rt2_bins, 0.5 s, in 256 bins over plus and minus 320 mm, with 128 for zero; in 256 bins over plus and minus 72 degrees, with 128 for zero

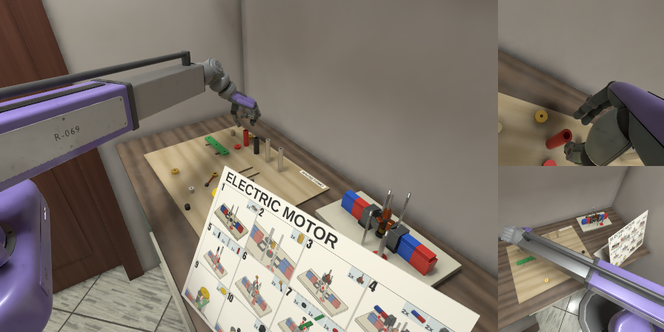R 759 430 106, 0 0 -100, 95 -30 0, 34, tips 15 23 122, 24 72 123, 7 72 123, -9 32 78, -18 32 70. Base. Camera 282 -422 584, 41 72 -57, 86 -51 -3

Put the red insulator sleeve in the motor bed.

0 128 129 115 128 127 128 203 128 131 128 128 124 128 128 125 128 128 128 128 128 128 128 128 128 128
